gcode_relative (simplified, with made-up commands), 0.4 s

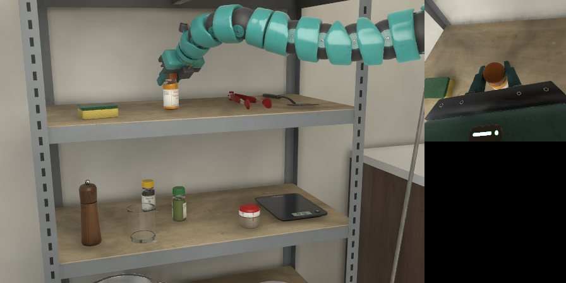R 766 389 1234, 78 25 -57, 31 -95 0, 38. Camera -539 642 1328, 94 -27 -20, -28 -96 -1

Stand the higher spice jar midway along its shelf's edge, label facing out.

G91 G1 X-0.3 Y-0.2 Z10.5 A0.0 B0.0 C0.0 S26.2
